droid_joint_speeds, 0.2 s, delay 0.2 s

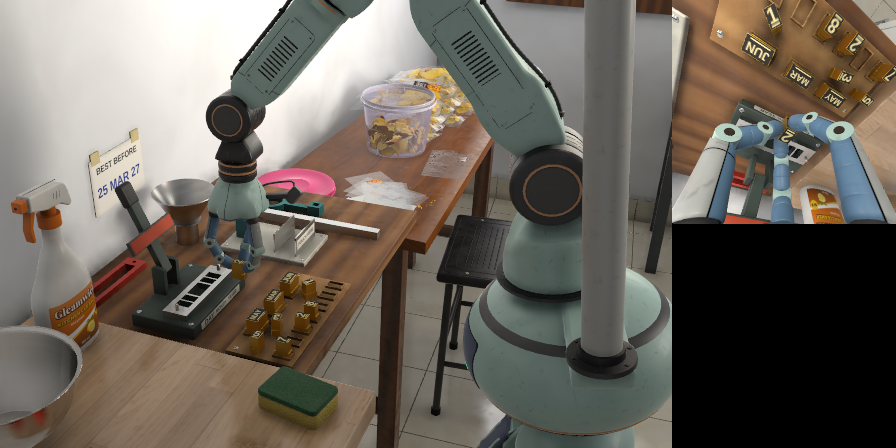R joints 1 23 110 5 39 -84, 451 2 89, 1 6 -100, 19 98 6, 13, tips 0 -10 142, 16 5 145, -15 5 144. Torso joints 285. Base. Camera 105 1131 764, 15 -88 -46, -99 -17 0

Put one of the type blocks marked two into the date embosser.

[-0.13, 0.27, -0.50, 0.00, 0.19, 0.15, 1.00, 0.000, 0.000, 0.000, 0.000, 0.000, 0.000, 0.000, 0.000, 0.000, 0.000, 0.000, 0.000, 0.00]
